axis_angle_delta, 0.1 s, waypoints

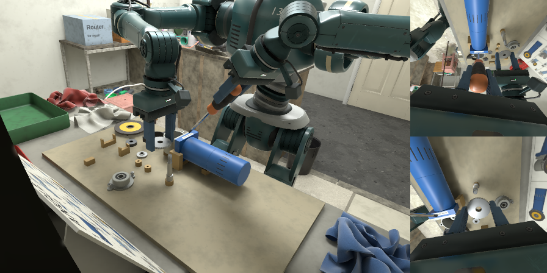R 489 -7 119, 0 0 -100, 100 1 0, 49. L 385 89 229, 0 -62 -79, 97 -20 16, 29. Base. Camera 875 406 438, -71 -52 -47, -62 78 7

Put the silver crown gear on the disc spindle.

right position: 0.0 2.6 -0.2; rotation: -0.04 0.01 -1.00 1.0; gripper: 3.9
left position: 0.0 0.0 0.0; rotation: 0.35 -0.47 0.81 0.2; gripper: 0.0
base: 0.0 0.0 0.0
